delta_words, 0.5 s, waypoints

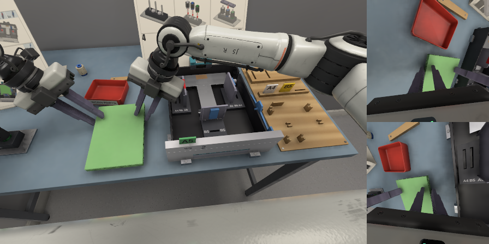R -126 406 306, -43 90 -5, 88 40 -25, 24. L -271 407 291, 42 90 5, 81 -40 44, 25. Base. Head -6 56. Camera 446, 0 83 56, 100 0 0

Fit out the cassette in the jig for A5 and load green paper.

R left 12 down 2 near 2 tipaway 0 close 1 L right 12 down 2 tipaway 0 close 1
